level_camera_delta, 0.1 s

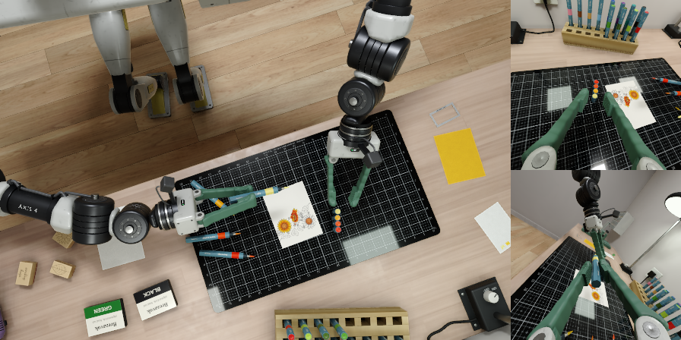R -16 771 51, 97 8 22, 21 -71 -68, 12. L 198 813 50, -2 65 -76, -100 0 2, 30. Camera 899, 0 99 14, 100 0 0

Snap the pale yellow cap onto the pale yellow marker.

R500500500500500500488 L501500499499499500500
